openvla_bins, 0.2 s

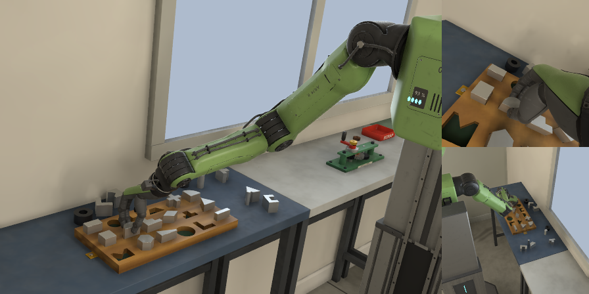R -231 200 1423, -23 94 25, -69 -34 64, 17, tips 15 30 124, 23 62 125, 6 62 125, -11 43 56. Camera 786, 12 -92 -37

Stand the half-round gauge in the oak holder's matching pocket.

127 131 130 127 128 128 7 128 128 128 128 128 128 128 128 128 128 128 128
